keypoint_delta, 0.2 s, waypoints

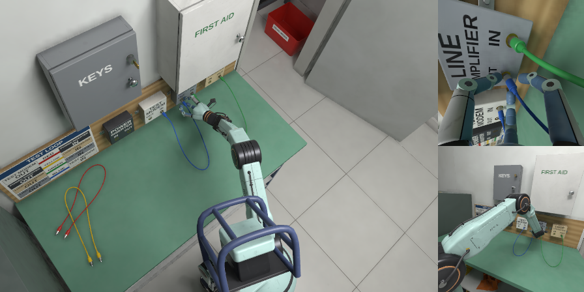R 35 1547 1012, -70 34 63, -1 87 -49, 33, tips 0 -26 147, 20 11 147, -21 12 146. Base. Camera 1677, 12 89 45, 99 -13 0

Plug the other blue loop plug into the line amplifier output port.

R500500500500505498500497502t500503500i501501500m500500500 B500500500
